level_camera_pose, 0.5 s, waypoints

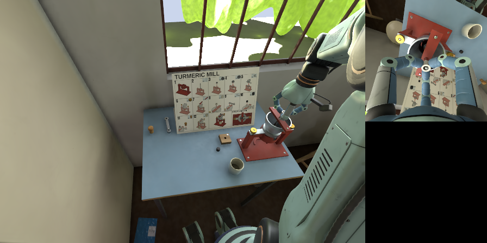R 386 451 409, 1 100 -1, -100 1 4, 13, tips 0 -15 132, 13 7 132, -12 6 132. Base. Camera 676, 0 77 64, 100 0 0
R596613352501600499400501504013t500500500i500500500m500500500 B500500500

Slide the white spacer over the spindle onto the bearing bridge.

R596616352501600500400501504000t500505498i493497495m506496496
